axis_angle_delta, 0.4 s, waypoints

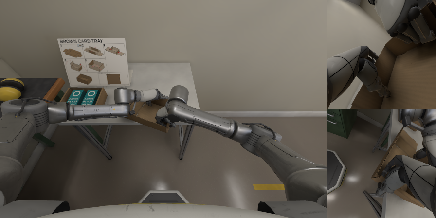R 493 -23 25, -12 -31 -94, 35 87 -33, 7, tips 17 33 121, 19 65 121, 7 47 77, -11 44 68. L 653 26 42, 36 -38 -86, -15 88 -45, 70, tips 9 8 133, 17 -109 135, 6 -47 80, -11 -43 71. Base. Head 0 52. Camera 125 1 649, 62 0 -79, 0 -100 0

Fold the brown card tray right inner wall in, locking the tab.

right position: 0.1 0.0 -0.1; rotation: -0.57 0.82 0.03 0.2; gripper: 0.0; thumb: 0.2 2.4 -0.8; index: 0.2 -1.3 -0.4; middle: 0.0 0.0 -0.4; ring: 0.0 0.0 -0.4
left position: -0.1 0.0 -1.9; rotation: -0.78 0.58 -0.23 1.0; gripper: 5.4; thumb: 0.1 -0.3 0.1; index: 0.6 1.1 0.3; middle: 0.0 0.0 0.1
base: 0.0 0.1 0.1
